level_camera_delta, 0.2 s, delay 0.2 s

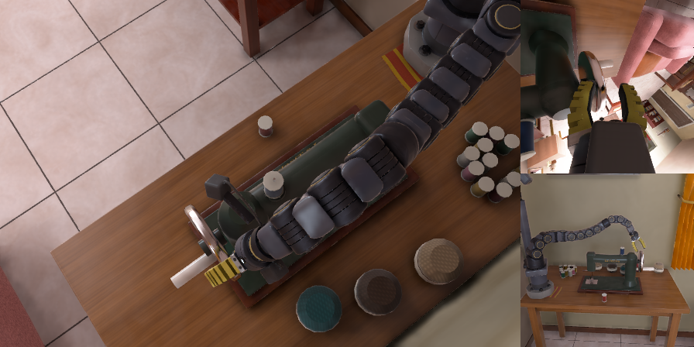R -67 700 97, -51 85 -12, -64 -48 -60, 36. Camera 941, -4 95 31, 100 4 0

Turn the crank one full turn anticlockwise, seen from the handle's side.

R500536499514499513498
